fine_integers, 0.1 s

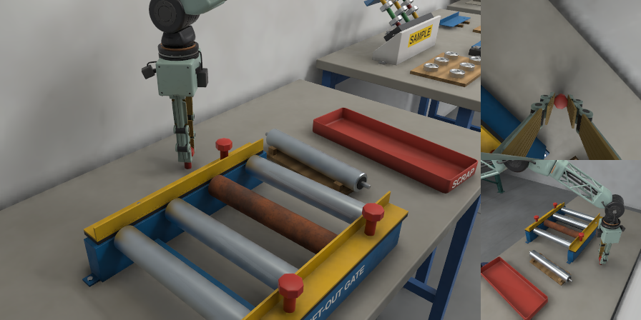R 1008 372 55, 0 0 -100, 62 -79 0, 33. Base. Camera 224 1004 611, 59 -62 -51, -73 -69 -1
100815,37205,5478,29685,10232,-28,3337,0,0,0

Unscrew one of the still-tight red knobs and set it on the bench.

100740,37281,5251,29670,10286,-10,2404,-7,-18,1
